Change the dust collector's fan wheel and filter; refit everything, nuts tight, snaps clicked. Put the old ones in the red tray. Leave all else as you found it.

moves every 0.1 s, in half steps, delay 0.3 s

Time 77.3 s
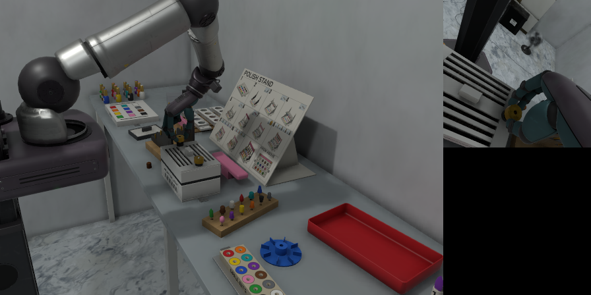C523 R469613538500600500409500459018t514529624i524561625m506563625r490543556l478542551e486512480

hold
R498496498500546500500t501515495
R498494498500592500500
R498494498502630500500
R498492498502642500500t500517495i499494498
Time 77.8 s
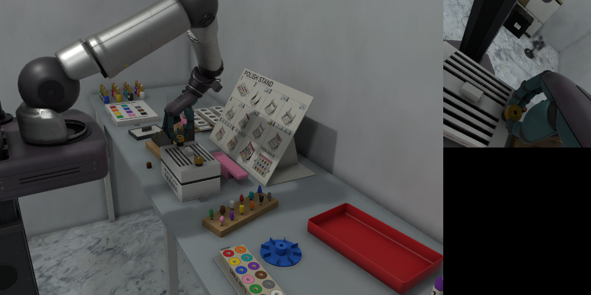C523 R469613538500600500410500457019t514528624i523562625m506563625r490543556l478542551e486512481

R498492498502646500500t501519494i499492497m500490495
R498492498502646500500t501521493i499491497m500489495
R500492498502646500500t501522492
R500494498502646500500
R500494498502646500500t502522493
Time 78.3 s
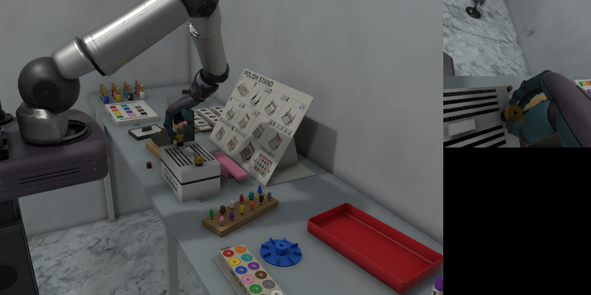C523 R469612538501600500406501534019t514528624i523562625m506563625r490543556l478542551e486504465

R501494496502638500500
R501494494500600498500
R501496494500556498500
hold
Rt502518494i499493498m500489495
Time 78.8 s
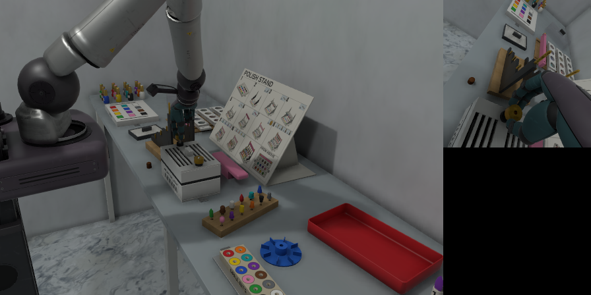C523 R469611538499600500480500598019t513529624i524561625m506563625r490543556l478542551e478491456

Rt501515496i499495499m500491496
hold
hold
hold
R500498500
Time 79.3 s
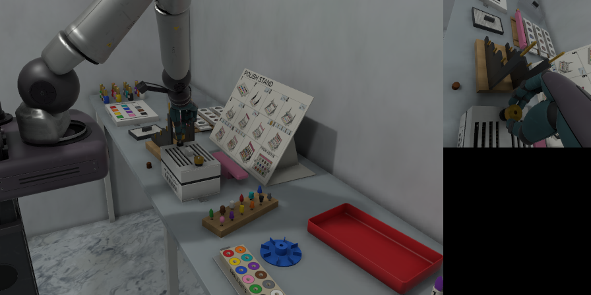C523 R469611538500600500505500600019t513529624i524562625m507564625r490543556l478542551e475488458

hold
hold
R498498500
hold
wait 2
R494478497
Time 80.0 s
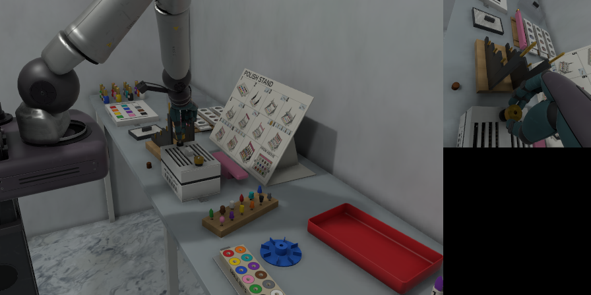C523 R469611538500600500504500600019t513528624i524562625m507564625r490543556l478542551e475488458

R482460497500502500500
R452462495500506500500
R418484494500512500500t502515496e470476519
R393518498500516500500
R385544506500518500500t503518495i499494498m499490496
R396562531500518500500t502516495
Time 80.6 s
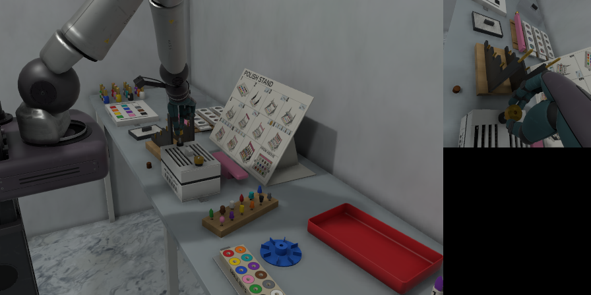C523 R467606538500600500505500600019t513528624i524562625m507564625r490543556l478542551e470484458

R411570560500518500500
R427576582500518500500t502518494i498493497m500489495e522592643
R437580586500518500500t502516495i499494498m500490496e512600639
R452590568500514500500t502518494i499493497m500489495e517610615
R469596543t502521493i499491497m499488495e522614588
